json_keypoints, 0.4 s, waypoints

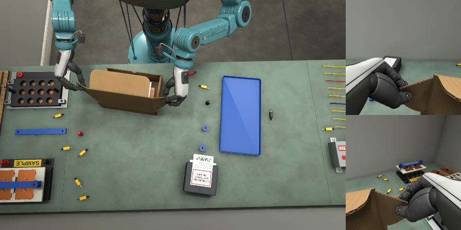R 560 -157 181, 37 50 -79, 81 -59 0, 0, tips 13 40 123, 21 53 125, 5 55 126. L 562 156 181, 36 -50 -79, -81 -58 0, 0, tips 13 -37 124, 21 -49 125, 4 -54 125. Base. Camera 819 223 1007, -24 -4 -97, -16 99 0
{"right": {"points": [516.3, -216.8, 275.2, 552.3, -151.4, 180.8, 568.5, -163.2, 180.8], "thumb": [12.9, 40.2, 123.4], "index": [21.2, 52.5, 124.6], "middle": [4.8, 55.4, 126.2]}, "left": {"points": [519.2, 215.9, 275.8, 553.8, 150.5, 180.9, 570.0, 162.1, 180.9], "thumb": [13.5, -37.2, 123.7], "index": [20.6, -49.1, 125.2], "middle": [4.0, -53.6, 125.3]}, "base": [0.0, 0.0, 0.000]}

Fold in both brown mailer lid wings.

{"right": {"points": [480.7, -171.7, 275.1, 534.0, -119.1, 180.8, 546.2, -135.5, 180.8], "thumb": [18.0, 47.9, 121.6], "index": [20.9, 49.4, 123.1], "middle": [4.9, 47.6, 122.8]}, "left": {"points": [482.9, 170.7, 273.8, 536.1, 117.8, 179.6, 548.1, 133.8, 179.6], "thumb": [17.1, -46.2, 121.0], "index": [20.2, -44.1, 123.8], "middle": [4.0, -49.6, 122.3]}, "base": [0.0, 0.2, 0.000]}
